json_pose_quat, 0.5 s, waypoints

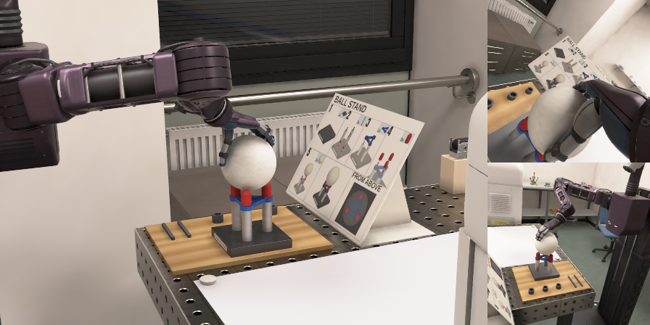R 509 -15 214, 20 7 -98, 92 34 21, 81, tips 14 -20 98, 18 101 98, 3 102 99, -11 98 97, -24 90 84. Base. Camera 38 -1380 596, 31 91 -27, 94 -33 -3
{"arm": {"position": [0.509, -0.015, 0.214], "rotation": [0.061, 0.569, 0.815, 0.087], "gripper": 0.081, "thumb": [0.014, -0.020, 0.098], "index": [0.018, 0.101, 0.098], "middle": [0.003, 0.102, 0.099], "ring": [-0.011, 0.098, 0.097], "little": [-0.024, 0.090, 0.084]}, "base": [0.000, 0.000, 0.000]}

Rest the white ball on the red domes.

{"arm": {"position": [0.506, -0.016, 0.231], "thumb": [0.013, -0.028, 0.093], "index": [0.018, 0.108, 0.092], "middle": [0.003, 0.108, 0.093], "ring": [-0.011, 0.107, 0.090], "little": [-0.025, 0.103, 0.073]}}
